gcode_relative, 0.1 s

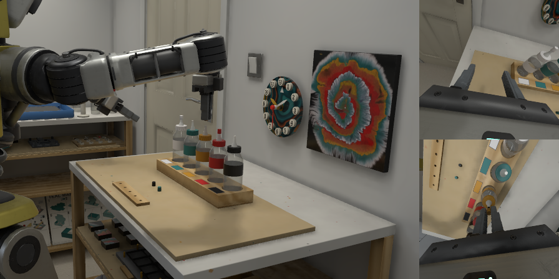R 508 -295 221, 0 0 -100, 99 10 0, 10. L 589 40 172, 70 -43 -57, -52 -85 1, 61. Base. Camera -697 -956 448, 86 46 -21, 48 -88 3

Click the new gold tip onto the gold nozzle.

T1 G91 G1 X-0.2 Y0.2 Z-3.4 A0.0 B0.0 C0.0 S0.0
